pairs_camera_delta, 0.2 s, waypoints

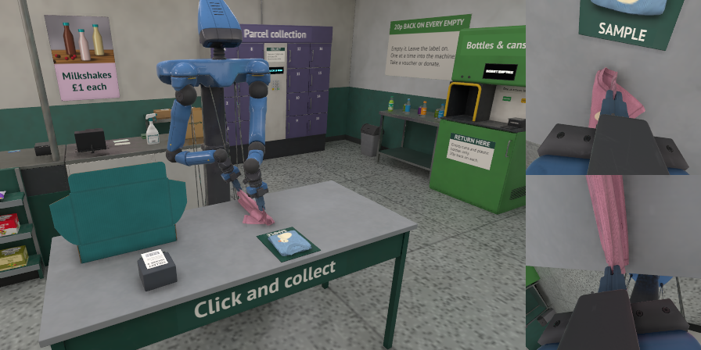R -137 77 1965, 41 81 42, -80 54 -26, 3. L -6 163 1721, 22 92 31, -87 33 -36, 4. Base. Camera 830, -1 -94 -34

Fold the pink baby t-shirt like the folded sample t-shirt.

R: position x=-10 y=+16 z=+0 rotation rx=+1.6 ry=+0.7 rz=-1.9 grip=-3 | L: position x=-10 y=+15 z=+0 rotation rx=+0.5 ry=+0.3 rz=-0.8 grip=-4 | base forward=+0 left=+0 turn_left=+0.0
